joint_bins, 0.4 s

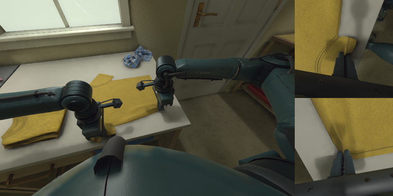R joints 79 44 -88 116 -100 88 -18, 392 -149 814, 0 0 -100, 100 2 0, 4. L joints 82 38 -93 126 80 -87 0, 327 102 814, 0 -1 -100, -100 -1 0, 3. Torso joints 303. Base. Head -14 49. Camera 105 -19 1228, 64 -16 -75, -24 -97 0

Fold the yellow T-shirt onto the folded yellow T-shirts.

132 126 133 120 145 135 122 7 137 127 138 122 149 119 121 7 128 128 128 128 128 128
